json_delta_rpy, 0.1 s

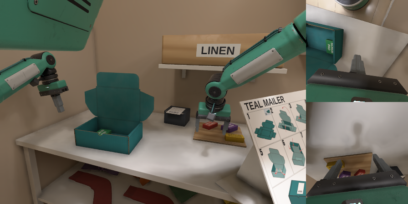R 520 -457 80, 37 -9 -93, 25 97 1, 93. L 602 180 133, 3 -21 -98, 27 94 -20, 0. Base. Camera -163 -215 377, 97 -1 -26, -1 -100 2

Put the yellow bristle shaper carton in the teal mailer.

{"right": {"position": {"x": 6.5, "y": -25.3, "z": -6.8}}, "left": {"grip": 0.02}}
